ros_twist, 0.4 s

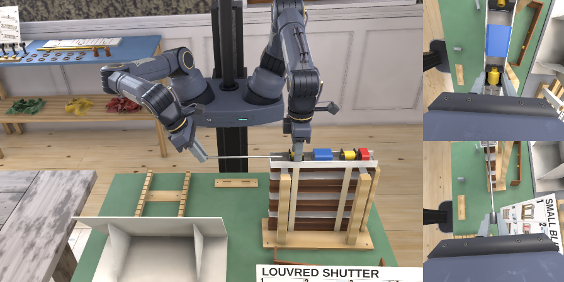R 590 -59 328, 0 47 -88, 100 0 0, 15. L 591 220 336, 1 -1 -100, 100 0 1, 36. Base. Camera 1456 75 1019, -80 -9 -59, -7 100 -7

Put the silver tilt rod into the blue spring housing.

right_twist: {linear: {x: 0.000, y: 0.000, z: 0.000}, angular: {x: 0.00, y: 0.00, z: 0.00}}
right_gripper: {position: 0.000}
left_twist: {linear: {x: -0.001, y: 0.001, z: 0.026}, angular: {x: 0.00, y: 0.00, z: 0.00}}
left_gripper: {position: 0.062}
cmd_vel: {linear: {x: 0.000, y: 0.000}, angular: {z: 0.000}}
